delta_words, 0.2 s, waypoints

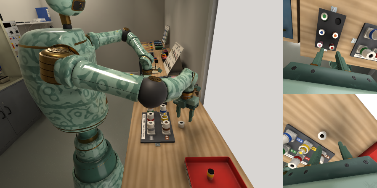R 189 468 631, 0 100 0, 75 0 -66, 54. L 18 457 940, 0 100 -1, -3 -1 -100, 38. Base. Camera 563, -3 46 89, 100 6 0

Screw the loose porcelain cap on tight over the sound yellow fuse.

R left 4 down 25 away 32 ccw 3 L left 1 away 1 tipaway 0 B500500500
